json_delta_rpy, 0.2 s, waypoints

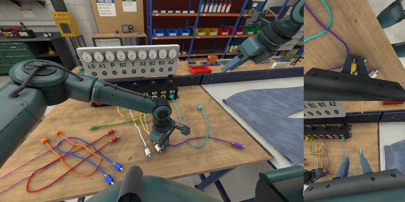R 459 -372 301, 51 13 -85, 25 -97 1, 32. L 327 -103 16, -13 -12 -98, -67 75 0, 15. Base. Camera 114 -13 454, 77 -11 -63, -15 -99 0

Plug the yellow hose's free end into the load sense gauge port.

{"right": {"position": {"x": 0.0, "y": -0.1, "z": -0.1}}, "left": {"position": {"x": 0.1, "y": 0.6, "z": 0.0}}, "base": {"forward": -0.1, "left": 0.0, "turn_left": 0.0}}
